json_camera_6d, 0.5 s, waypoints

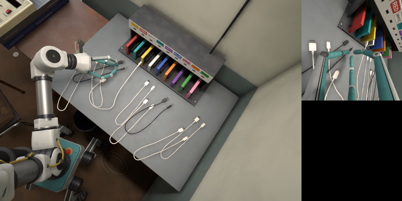R -169 -159 872, 64 -5 76, 66 55 -52, 14, tips 0 -14 199, 11 7 199, -12 7 199. Base. Camera 841, 8 -31 -95
{"arm": {"position": [-0.169, -0.159, 0.872], "rotation": [0.394, -0.834, -0.387, 0.656, 0.550, -0.517], "gripper": 0.014, "thumb": [0.000, -0.014, 0.199], "index": [0.011, 0.007, 0.199], "middle": [-0.012, 0.007, 0.199]}, "base": [0.000, 0.000, 0.000]}

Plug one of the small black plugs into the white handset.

{"arm": {"position": [-0.143, -0.160, 0.908], "rotation": [0.395, -0.834, -0.386, 0.655, 0.550, -0.518], "gripper": 0.014, "thumb": [0.000, -0.015, 0.200], "index": [0.012, 0.007, 0.199], "middle": [-0.012, 0.007, 0.199]}, "base": [0.000, 0.000, 0.000]}
